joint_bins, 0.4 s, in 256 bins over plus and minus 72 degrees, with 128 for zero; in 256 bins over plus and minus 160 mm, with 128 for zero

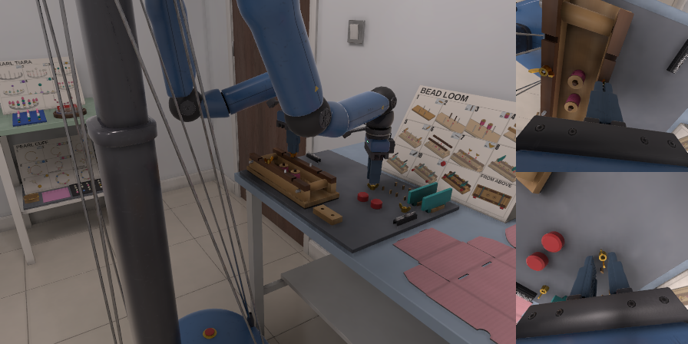R joints -15 19 73 0 -92 49, 537 -94 51, 0 0 -100, 56 83 0, 22. L joints -17 -2 110 0 -108 -67, 400 116 105, 0 0 -100, 99 11 0, 2. Torso joints 747. Base. Camera -270 -829 515, 46 80 -39, 86 -51 -2

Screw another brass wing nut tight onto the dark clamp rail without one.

128 128 128 128 128 128 59 128 128 128 128 128 43 1 128 128 128 128
